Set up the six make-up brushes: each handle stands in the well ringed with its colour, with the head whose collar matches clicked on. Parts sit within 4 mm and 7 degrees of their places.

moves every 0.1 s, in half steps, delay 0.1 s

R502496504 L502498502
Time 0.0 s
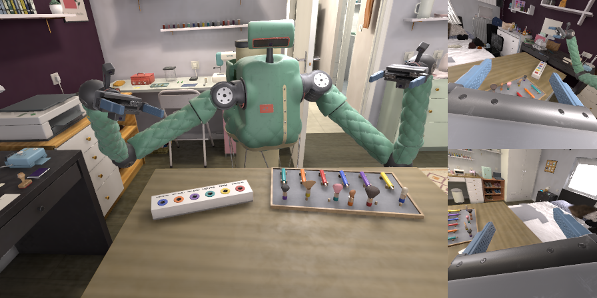C527 R448552404579507439445463425110e378639519 L629557459420507441441500581110e700671521

B497496497
B489487489
B480477478
L491492509 B471467469
B465461464
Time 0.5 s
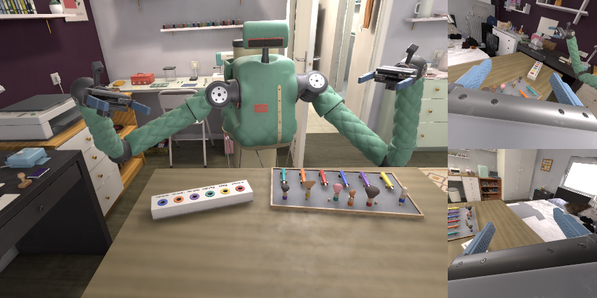C527 R422552420574507433440463429110e363640536 L607557462415507447447500585110e685671518

R496498503 B463458461
B465460463
B469465467
B477474476
B488486486
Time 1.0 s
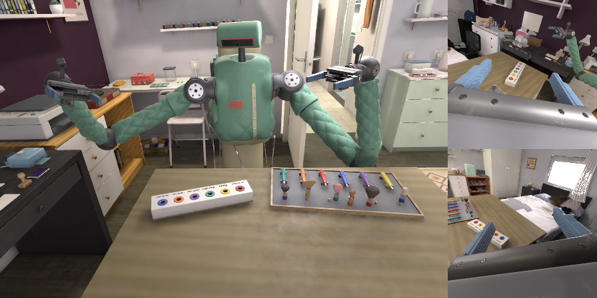C527 R382552449566507425432463437110e336639574 L571556470410507457457500590110e653672517

hold
hold
hold
hold
hold
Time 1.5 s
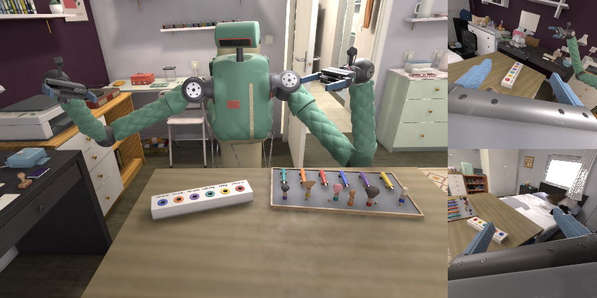C527 R382552450566507425432463437110e334639576 L570556469410507458457500590110e651671516

hold
hold
hold
hold
L503498501
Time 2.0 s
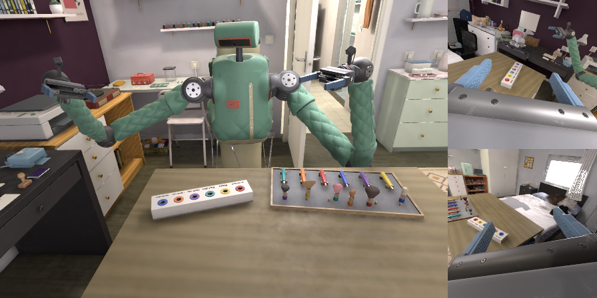C527 R382552449566507425432463437110e335639576 L571557469410507457457500590110e651671516

L506504498503496497500
L513512494506492494500
L521520487511486490500
L527530480516480486500
L533534479520476483500
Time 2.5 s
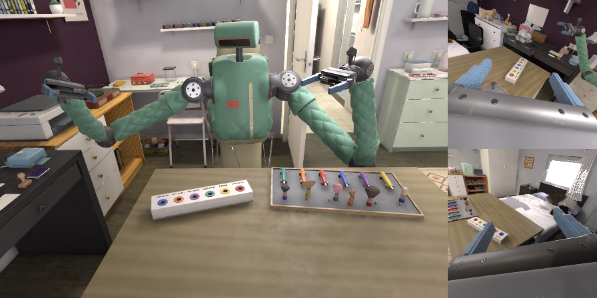C527 R382552449566507425432463437110e335639576 L574561466415518450448496585110e659668520

L535538478519476481484
L536538475521476480500
L536538475522474482474e543464515
L537538477521474480500e538464513
L537538477521476480484
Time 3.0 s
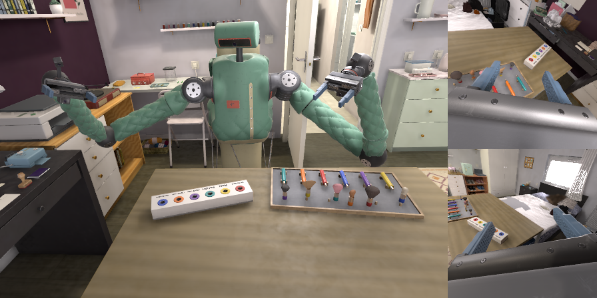C527 R382552449566507425432463437110e335639576 L584573458436545437427491568069e672658526

L537536479521476480500
L537538479521474480485
L539538479521474480500
L537538479522474482484
L538536481520476483500e532448508
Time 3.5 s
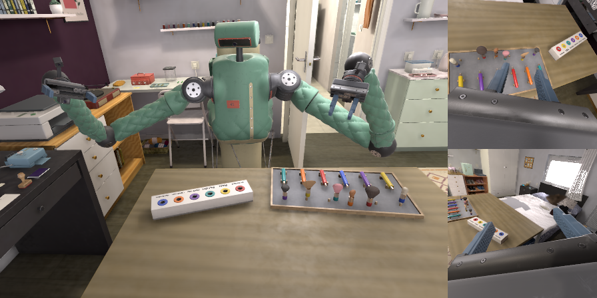C527 R382552449566507425432463437110e335639576 L593583452459565436413493549033e681646528

L535532484520478483500e546434517
L530526488516480484500e544430517
L524520490513484487500e534438514
L519516494510488492500e516464505
L515512495506492494500
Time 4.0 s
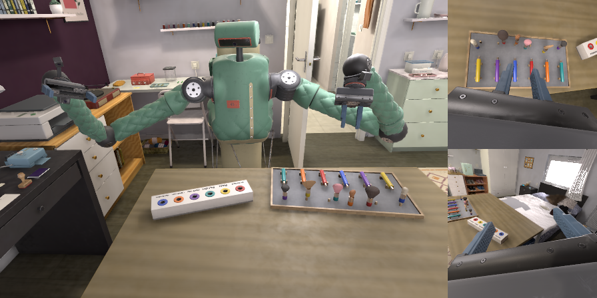C527 R382552450566507425432463437110e335639576 L600591449478578441406499533033e692630533

L508506497503496497500
hold
hold
L503496503
hold
hold
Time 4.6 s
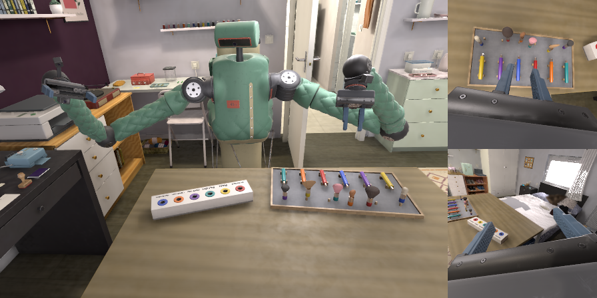C527 R382552449566507425432463437110e335639576 L601592448480579442405500532033e692630533

hold
L501496504
hold
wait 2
L501502497506500498500e496492489
L499508492513498496500e495480478
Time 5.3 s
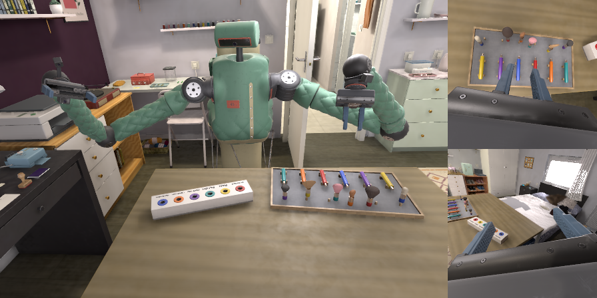C527 R382552450566507425432463437110e335639576 L601592448481580443405500532033e692629532

L496516482522496495500e492468469
L492524475529496492500e489460460
L492530475533496491500e486452456
L492534475535496492500e486448458
L496538482537496492500e488448464
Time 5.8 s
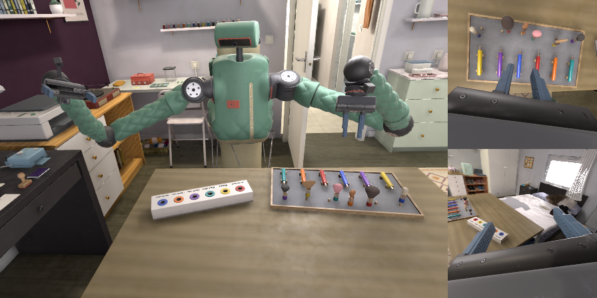C527 R382552449566507425432463437110e335639576 L599598442488592463404499528033e689617523

L498544488537494490500e487448466
L500546494535494491500e486456471
L499550498537496492500e487458473
L501550502537496492500e487458475
L501548504537496490500e485464473
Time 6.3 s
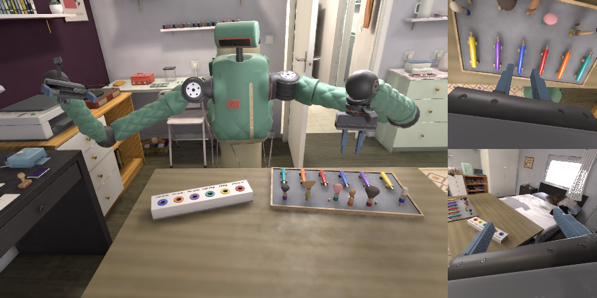C527 R382552449566507425432463437110e335639576 L598612439497600497403498523033e687603516

L504546505535494491500e480472471
L503546508535496491500e480478473
L503540508531496492500e480476473
L503530508523496494500e482484477
L504524505518498496500e486498484
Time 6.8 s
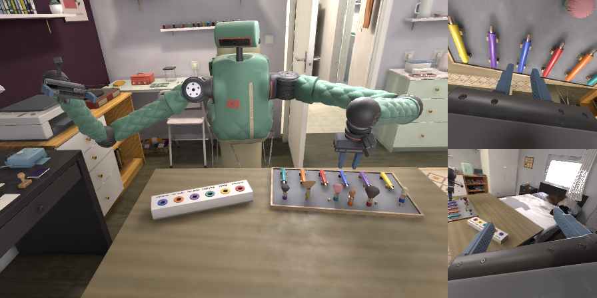C527 R382552449566507425432463437110e335640576 L598624440505596528402500519033e684597511

L504520505512498498500e490500489
L501514504e493502492
L501502502
hold
hold
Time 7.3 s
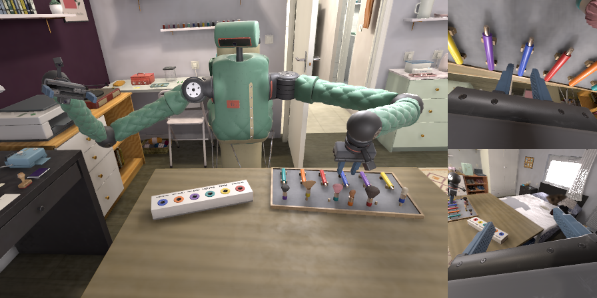C527 R382552449566507425432463437110e335639576 L598628441506593535402500517033e683596510

L501508502e493496492
L501518502e496492495
L500524500e496490495
L500526500e496484495
Re499498498 L502522499e496480493
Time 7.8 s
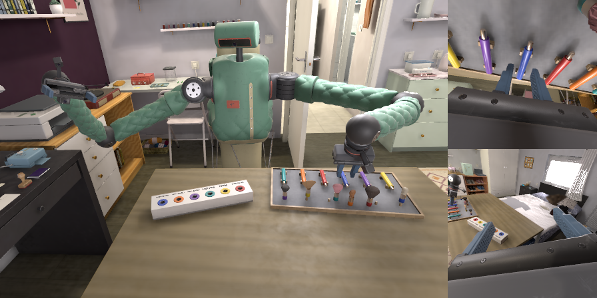C527 R382552449566507425432463437110e335639576 L598633441506593535402500518033e683593510

L503514501e493486492
L501508502
hold
L503498501
L503496501500500500467
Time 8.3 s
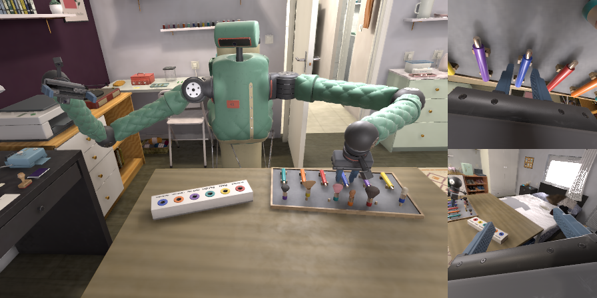C527 R382552449566507425432463437110e335639576 L598636441506593535402500518033e684591511

hold
hold
hold
hold
hold
Re499498496 L501482502e493480492
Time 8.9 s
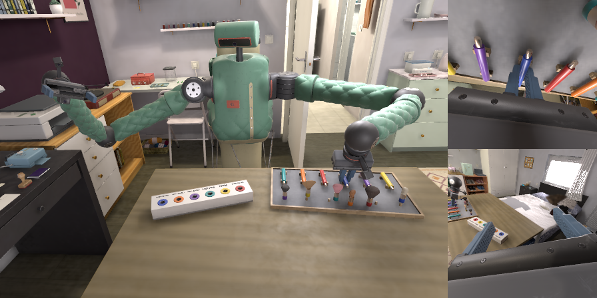C527 R382552449566507425432463437110e335639576 L598635440506593535402500518012e684591511

L498462501498500501500e494454494
L482442497489500499500e491436492
L460434492479498501500e485440488
L432442487473496502500e475458477
L410458483470496504500e462476462
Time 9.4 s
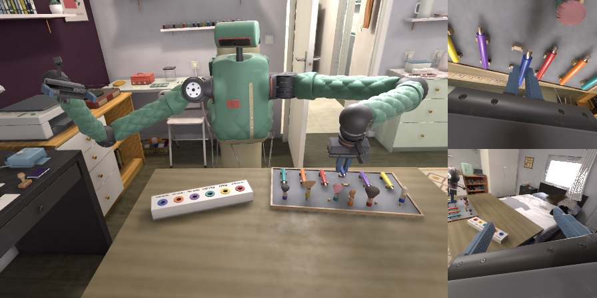C527 R382552450566507425432463437110e335639576 L589622439505597523401502516012e681576509

L401472482469496502500e458484457
L399480483469498502500e453484454
L395484482467498502500
L393486483467496502500
L395488482470496504500
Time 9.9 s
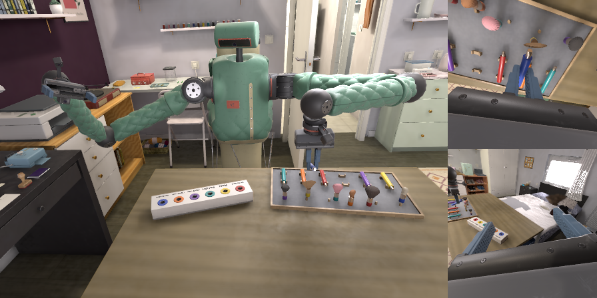C527 R382552449566507425432463437110e334639576 L561617433504600494401505512012e669571497

L395490482470496504500
L396490480467496502500e430490447
L395490482467496502500e424482449
L393490483467496502500
L395490482469496502500
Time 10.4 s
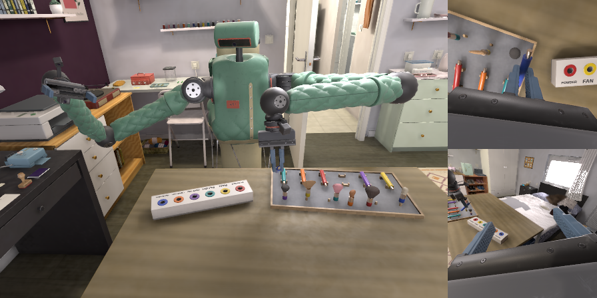C527 R382552449566507425432463437110e334639576 L531615428503594465400506506012e650567484

L395488482470498504500
L398490483468498504500
L398490483467496502500e401488457
L398488483469496502500e396484461
L396486484469498502500
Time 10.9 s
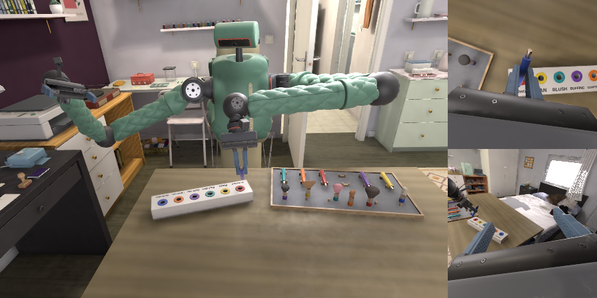C527 R382552449566507425432463437110e334639576 L499613422503578438400505501012e626563473

L394486485467498502500
L398486483467496502500
L396488484467496502500e382494476
L396490486469496502500
L398488485469496502500
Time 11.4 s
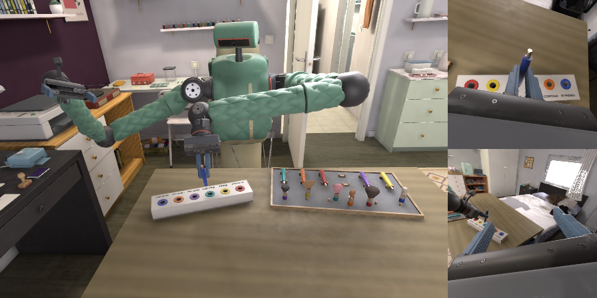C527 R382552449566507425432463437110e334639576 L473610417504559420400503497012e597561466

L398494485469496502500
L405496487469498502500e387510495
L423502490475498502500e401512499
L439506493480498502500e416516500
L461512496488500502500
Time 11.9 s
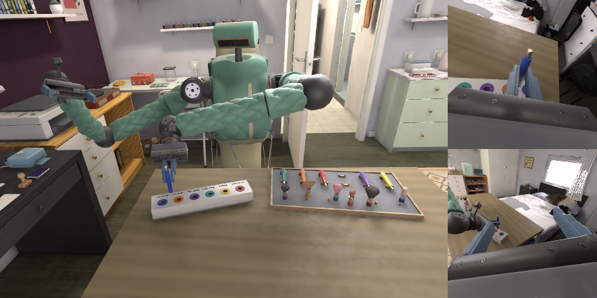C527 R382552449566507425432463437110e334638576 L449611414506538408400500494012e570562465

L478512499494500500500
L494508500
hold
hold
hold
hold
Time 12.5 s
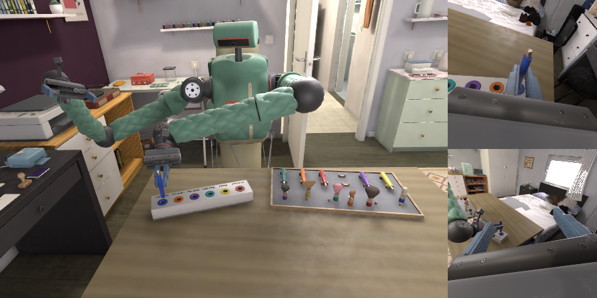C527 R382552450566507425432463437110e334638576 L446613413506536407400500494012e566563465

L497508499
L495518497
L497524499
L500524500
L501522502
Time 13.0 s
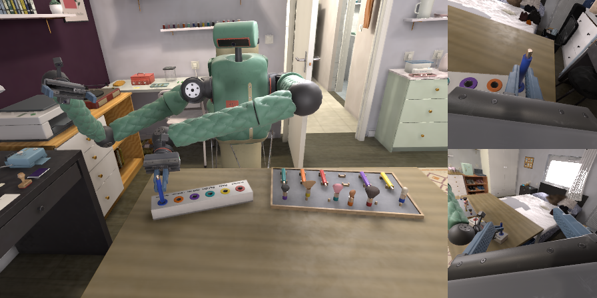C527 R382552449566507425432463437110e334638576 L445618413506536407400500494013e565567465

L503524503
L503524501e485510501
L501522502e478498503
L501518502e480492504
L503514501e482494504
